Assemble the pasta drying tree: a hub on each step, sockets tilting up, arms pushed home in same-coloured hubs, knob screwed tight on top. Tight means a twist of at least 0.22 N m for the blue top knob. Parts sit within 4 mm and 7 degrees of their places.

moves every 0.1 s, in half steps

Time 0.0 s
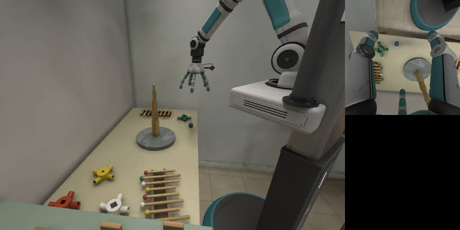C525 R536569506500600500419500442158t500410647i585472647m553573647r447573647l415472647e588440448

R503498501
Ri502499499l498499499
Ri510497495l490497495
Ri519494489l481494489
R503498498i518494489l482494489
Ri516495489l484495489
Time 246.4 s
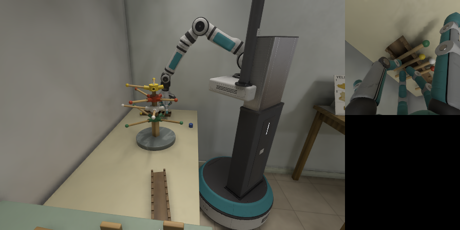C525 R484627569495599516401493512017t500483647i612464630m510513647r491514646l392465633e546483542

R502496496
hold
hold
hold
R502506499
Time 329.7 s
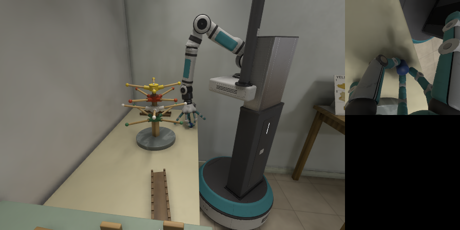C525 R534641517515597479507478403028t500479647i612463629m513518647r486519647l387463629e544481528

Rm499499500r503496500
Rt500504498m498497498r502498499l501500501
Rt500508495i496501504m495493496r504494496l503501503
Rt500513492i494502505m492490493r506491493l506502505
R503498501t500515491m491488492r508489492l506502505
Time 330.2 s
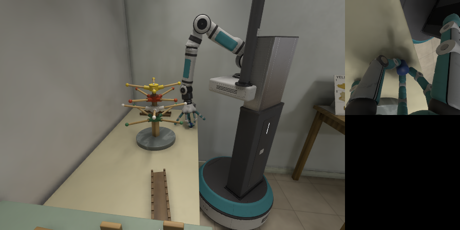C525 R534641517515597479508478403025t500480646i609465633m512517646r487517646l391465632e544481528

R501490502t500519489i494502505m489485490r510486491l506502505
R500480504t500519489i494502505r511486491l506502505
R497460507i494502505m489485490l506502504
R494442509i494502504l506502504
R490428506i495502504l506502504
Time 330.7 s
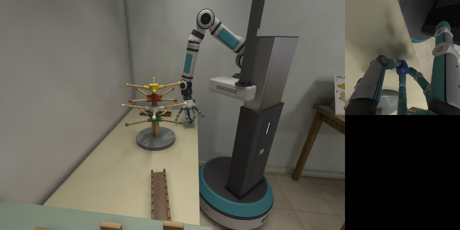C525 R533632519515597479507478403024t500481646i600467640m512517646r487517646l400467638e549474529

R489418502500502500500i496501503l507502504
R484400493503504501500i496502503l507502504
R483386487504506500500i499500500l507502504
R481376484503506498500i502500499l505502503
R480372482503506498500i501499499l505502503
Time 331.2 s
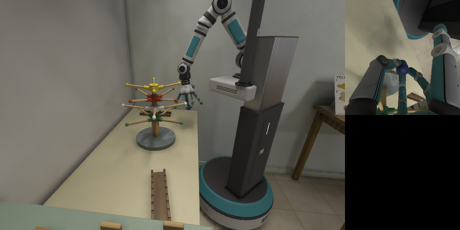C525 R528603516514597481503480402024t500481646i598468641m512517646r487517646l408470644e569456525

R478372483503504498500i498501501
R477372481503506498500i499500501
R474374481502506496500i498501501
R469378477501508497500
R462384472502510499500i499500500
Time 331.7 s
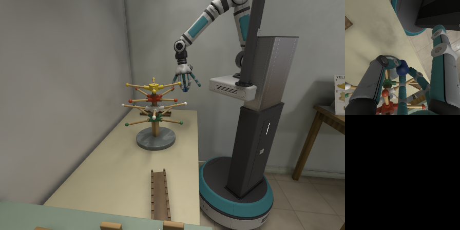C525 R520570511514598483496483401024t500481646i596469642m512517646r487517646l411471645e590446521

R457390465502512499500i498500501r511486491
R451402459503514498500
R445418456502516499500i497501502
R440436452502516499500
R438452449500518500500
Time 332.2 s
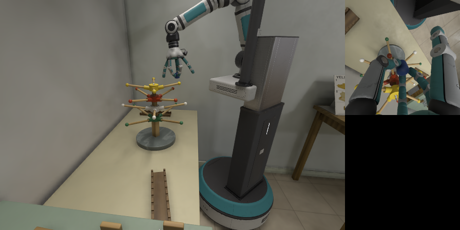C525 R505548499513598484482487402024t500481646i593470644m512517646r487517646l411471645e592445519

R430466440500520500500
R421472433500524500500i501500499m489484490
R414478429498522501500
R413482432498518501500
R425492440497510502500i498501501
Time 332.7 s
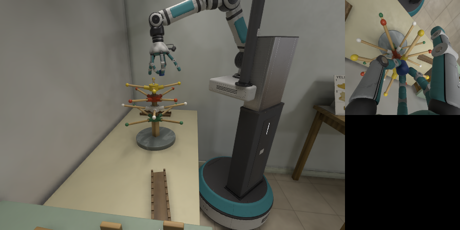C525 R483541481510598482465487407024t500481646i593470643m512517646r488517646l411471645e575453513

R439502451498500504500
R458514467498496504500
R477524481498494504500
R491524494
R499520498
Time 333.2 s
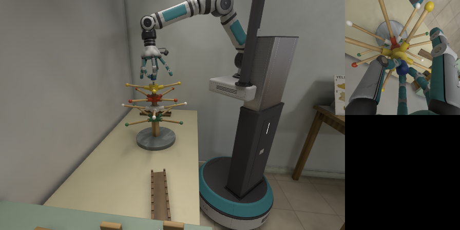C525 R474547475509598481468485407024t500481646i591471645m512517646r488517646l411471645e566459509

R503510501
hold
hold
R503504501498500501500
R504508502497500502500
R502506503497500502500
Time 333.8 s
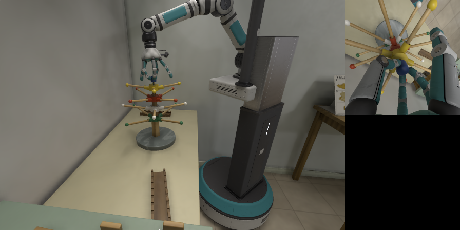C525 R475549475508598480468483407024t500481646i591471645m512517646r488517646l411471645e566459509

R501502502
R502504499
R504504500
R504502500
R503502501
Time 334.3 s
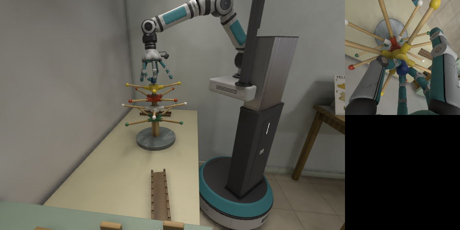C525 R474550475508597479468482407024t500481646i591471645m512517646r488517646l411471645e566459509

R503508501
R503510501
R503506501
R503502501
hold
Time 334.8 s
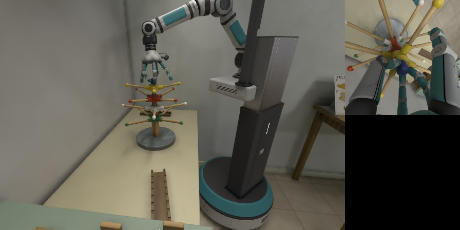C525 R474552475508597479468482407024t500480646i591471645m512516646r488517645l411471645e565460509

hold
R503498501500500500500
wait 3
R503500501t500513493m493491494r507492495
R503502501502502499500t500502499m499498499r501499499
Rt500499500m500501500r500501500
hold
Rt500499500m500501500r499500500
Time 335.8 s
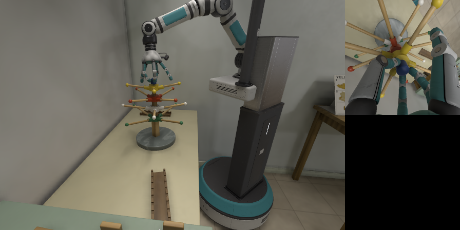C525 R474552475508597479467482407027t500478647i591471645m513517646r487518645l411471645e565460509

Rr499501500
Rt500496500m502503500r497503500
R503500501500498500500t500497499i505498497m501502499r498502500l494498497
R502498499501492502500t500495500i507498496m503504500r497504501l492497496
R502496499500486504500i513496492l487496492
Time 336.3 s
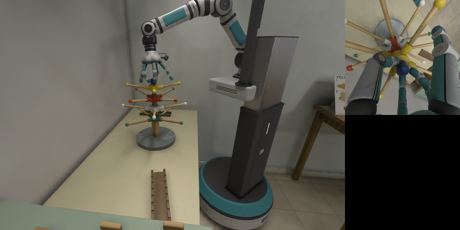C525 R474552475508598480471483406035t500474646i596469642m515520646r484521646l406469643e565460509

R504498500501476506500i513496491r499502501l487496492
R503498501501464509500i512496491l487496491
R503496501502454511500i509497492l489496491
R503496501503448512500i507498494l493498494
R503498498503444512500
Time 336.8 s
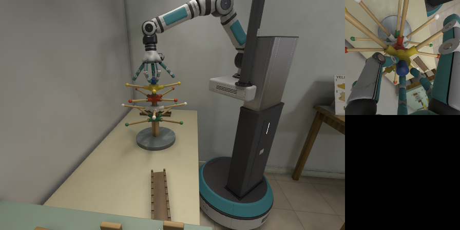C525 R474552475506599484511483402039t500472647i611464631m516522646r484523647l389464631e566459508

R503498498503442512500l497499497
R502496499503442512500i501499499
R503496501502442511500
R503498501504442510500
R503498501505442509500
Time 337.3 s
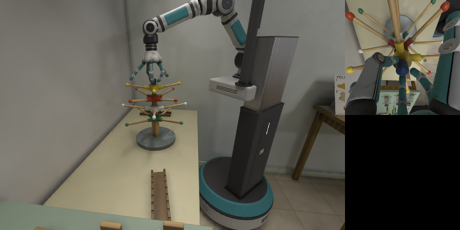C525 R474552475504599490561490422039t500472647i613463629m516522646r484523647l387463629e566459507

R503496498505442509500
R503496498504442507500
R503498501504442507500
R503498501504444507500
R503498501506444506500
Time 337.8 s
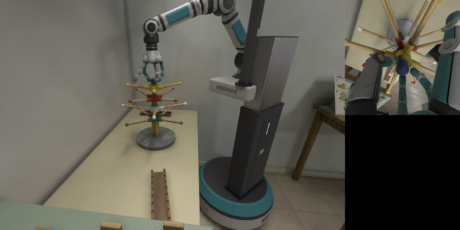C525 R474551475502600495593497464039t500472647i613463629m516522646r484523647l387463629e567459506

R503498501505444504500
R502498499505448504500
R502498499504456502500t500502500m499499500r501499500
R503498501503470501500t500505500m497497500r503496500
R503498501503482501500t500505500
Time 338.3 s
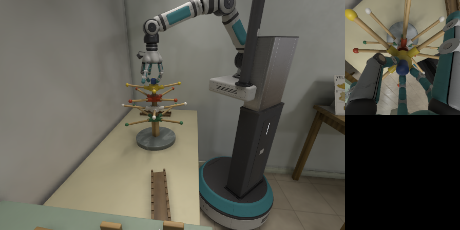C525 R474552475501600500600499502034t500475647i613463629m515521646r485521647l387463629e567459505

Rt500505500m497496500r503496500
Rt500505500m497496500r503496500
Rt500503500m498496500r503496500
Rt500500499m500499500r503496500
Rt500508496i499500501m497495497r503495497l501500501
Rt500521488i495502504m490486490r510486490l504501504
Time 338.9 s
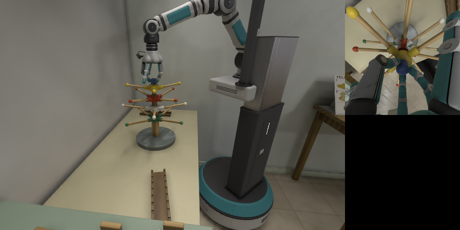C525 R474551474500600500600500504026t500479647i613463629m513517646r488516647l387463629e568459505

Rt500531480i494502505m484478484r515479483l506502505
Rt500525485i494502505m487483488r512483488l506502505
Ri494502505r512483488l506502505
Ri494502505l506502505
R504498502500514500500i494502504m488482488l506502505
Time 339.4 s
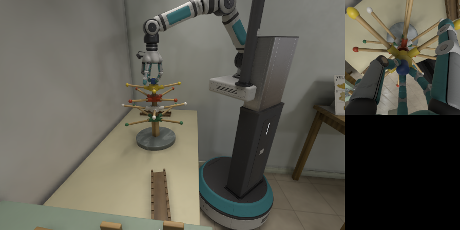C525 R474552474500600500600500503024t500481646i603466637m512517646r489516646l396466637e568459505

R504498502500540500500i494502504l506502504
R504498502500568500500t500526483i494502504m486480486r514481486l506502504
R504498502500590500500t500529480i494502504m484478484r515479483
R504498502500604500500t500531477i493502504m483476481r517476480l505502503
R503498501500610500500i494502503
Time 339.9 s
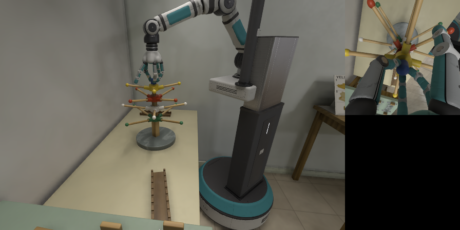C525 R474552475500600500576500435023t500481646i594469643m512517646r488516646l404469642e568459505

R504498500500610500500i495502503l504501502
R504498500500610500500i496502502l503501502
R504498500499610498500
R504498500499608498500l503501501
R504498500500608500500l501500500
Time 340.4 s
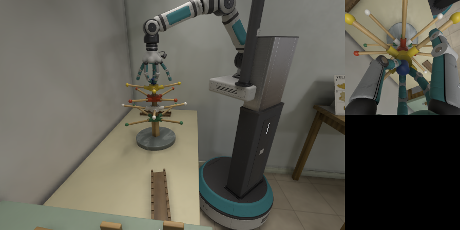C525 R474552475500600500486500401023t500481646i589471645m512517646r488516646l408470644e568459505

R504498500500608500500
R504498500500610500500l502501501
R503498498500610500500
R503498498500608500500
R503498498500608500500
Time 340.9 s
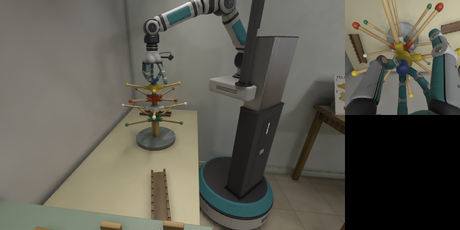C525 R474552475500600500413500450023t500481646i589471645m512517646r488516646l410471645e568459505

R503498498500608500500
R502498499500608500500
R502498499500610500500
R502498499498610501500
R502498499498608501500
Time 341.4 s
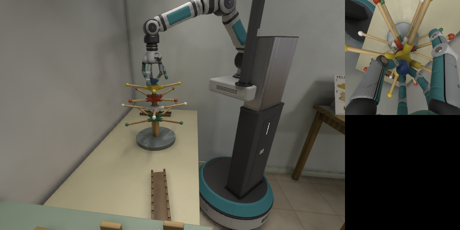C525 R475552475500600500417500556023t500481646i589471645m512517646r488516646l410471645e568459505

R502498499500608500500
R502498499500608500500
R502498499500608500500
R502498499500610500500t500530479m484475481r518477480
R503498501500610500500
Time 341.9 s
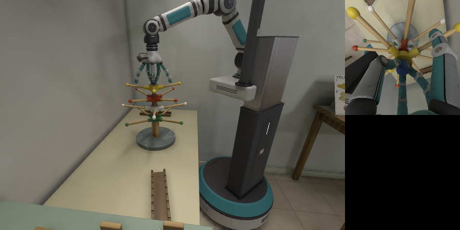C525 R475552475500600500492500600023t500481646i589471645m512517646r489516646l410471645e567459505

R503498501501608502500
R501498502500608500500
R501498502500602500500
R501498502500588500500
R503498501500562500500
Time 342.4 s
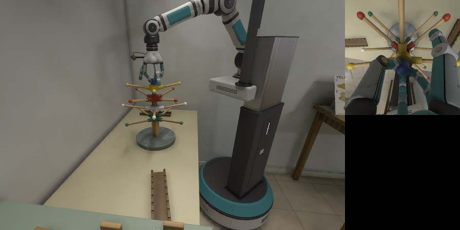C525 R474552474500600500579500561023t500481646i589471645m512517646r489516646l410471645e568459505

R503498501500530500500
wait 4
R502498503
hold
hold
R502498503500502500500t500516491m490487492r509487491
Rt500501500m500499500r500499500
